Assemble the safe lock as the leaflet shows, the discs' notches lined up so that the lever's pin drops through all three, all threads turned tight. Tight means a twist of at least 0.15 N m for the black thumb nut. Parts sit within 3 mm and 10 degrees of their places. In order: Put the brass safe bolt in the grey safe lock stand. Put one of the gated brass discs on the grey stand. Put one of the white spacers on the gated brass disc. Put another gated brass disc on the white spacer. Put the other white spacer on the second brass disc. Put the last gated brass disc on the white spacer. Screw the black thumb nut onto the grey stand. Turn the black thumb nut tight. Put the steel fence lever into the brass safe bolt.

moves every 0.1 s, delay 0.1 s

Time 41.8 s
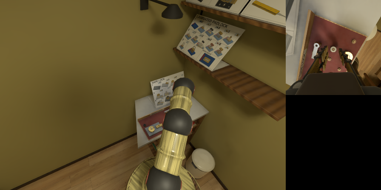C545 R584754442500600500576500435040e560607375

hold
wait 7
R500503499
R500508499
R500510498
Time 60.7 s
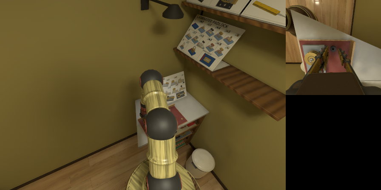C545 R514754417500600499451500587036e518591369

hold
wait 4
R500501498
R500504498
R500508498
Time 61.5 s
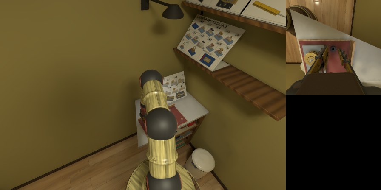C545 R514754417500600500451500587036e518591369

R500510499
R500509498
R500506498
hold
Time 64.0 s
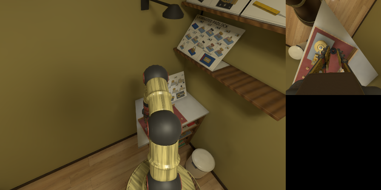C545 R521743410500600500413500549024e523580363

R516500483500482499500
R510501489500489500500
R505501494
R502501496
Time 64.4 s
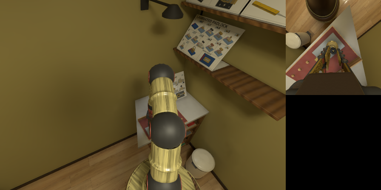C545 R528743403500600500403500522024e527578360

R501501498500500499500
hold
hold
hold
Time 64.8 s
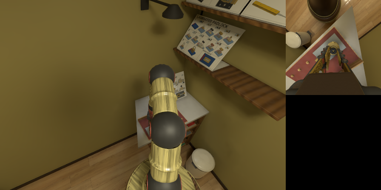C545 R529744402500600500402500521024e528578361

hold
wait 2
R500500499
R500502499
R500503499
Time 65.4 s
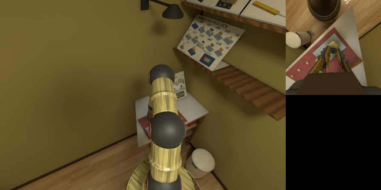C545 R529745402500600500402500521024e528579361

R501503499
R500504498
R500504498
hold
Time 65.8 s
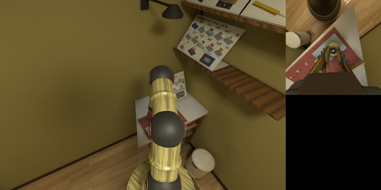C545 R529746402500600500402500521024e528580362

hold
R500499499500522500500
R500499499500544501500
R500499499501552501500
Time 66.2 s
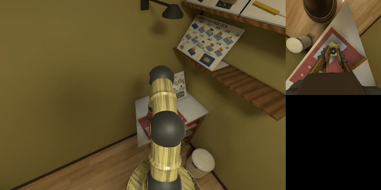C545 R529747402500600500406501534024e528581362

R500499499500553500500
R500499499500553500500
R500499499500553500500
R500499499500553500500
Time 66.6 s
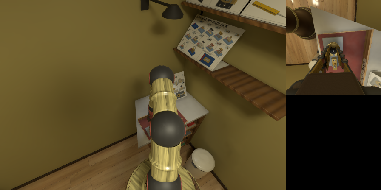C545 R529747402500600500468500595024e528581362

R500499499501553500500
R500499499501553500500
R500499499500553500500
R500499499500553500500
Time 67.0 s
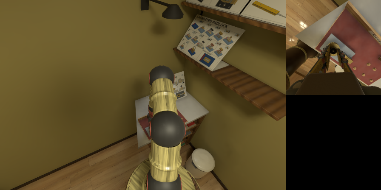C545 R529747402500600500546500589024e528581362

R500499499501553500500
R500499499501553500500
R500499499500553500500
R500499499500553500500
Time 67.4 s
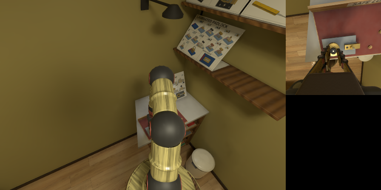C545 R529747402500600500593500538024e528581362

R500499499501553500500
R500499499501553500500
R500499499501553500500
R500499499500553500500
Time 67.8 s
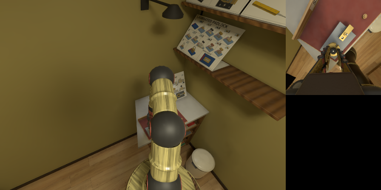C545 R529747402500600500591500459024e528581362

R500499499500553500500
R500499499501553500500
R500499499501553500500
R500499499501553500500
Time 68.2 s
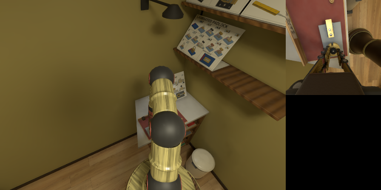C545 R529747402500600500524500403024e528581362

R500499499500553500500
R500499499501553500500
R500499499501553500500
R500499499500553500500
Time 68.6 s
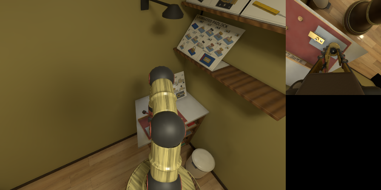C545 R529747402500600500447500415024e528581362

R500499499500552500500
R500499499501544500500
R500499499500534500511
R500499499500519500500
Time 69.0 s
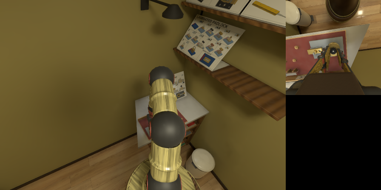C545 R529747402500600500404500470024e528581362

hold
R500499499501501500500
hold
R500498498
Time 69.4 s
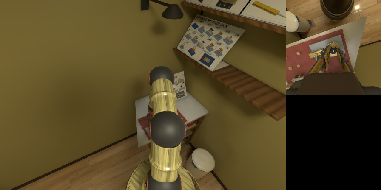C545 R529748402500600500402500482029e528582362

hold
hold
hold
hold
R500498499500478500500
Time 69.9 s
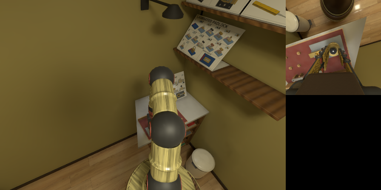C545 R529747402500600500402500481035e528581361

R500498499500456500500
R500498498500448500500
R500499498500448500500
R501499498500448500500
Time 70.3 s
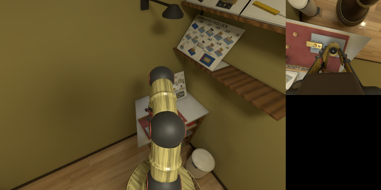C545 R529747402500600500431500427035e528581361

R501498499500447500500
R500498499500447500500
R500498499500448500500
R500498498500448500500
